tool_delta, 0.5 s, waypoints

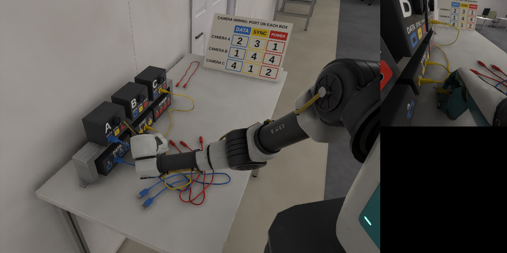R -153 725 780, -38 86 33, 65 0 76, 2, tips 18 34 106, 19 57 108, 6 43 66, -10 41 59, -21 41 53. Base. Camera 722, 0 62 79, 100 -1 0

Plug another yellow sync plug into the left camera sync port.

R511499484501502500498t501508497i502492496m500502497r500501497l500501498 B500500500
